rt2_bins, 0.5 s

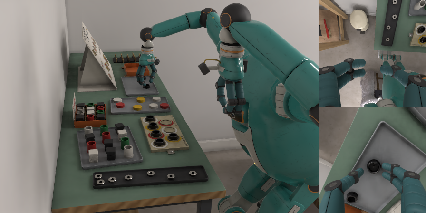R 387 -584 37, 1 0 -100, 81 58 1, 42, tips 0 -29 145, 12 29 146, -12 29 146. L 320 301 267, 0 0 -100, 0 -100 0, 29, tips 0 23 129, 12 -22 131, -12 -22 131. Base. Camera 665 1119 651, -18 -90 -40, -98 19 2

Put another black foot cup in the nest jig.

0 127 130 116 128 128 128 210 128 137 128 128 119 128 128 120 128 128 128 128 128 128 128 198 128 128 128 128 128 128 128 128 128 128 128 128
